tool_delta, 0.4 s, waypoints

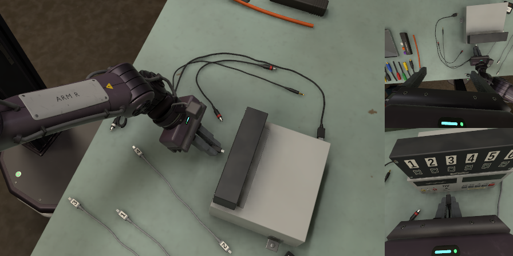R 49 815 326, 66 71 -26, -36 0 -93, 10. L 116 485 506, 0 100 0, -51 0 -86, 110. Camera 849, 1 91 42, 100 -1 0

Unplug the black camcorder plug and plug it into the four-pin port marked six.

R521548480500500500490 L500500500500500500500
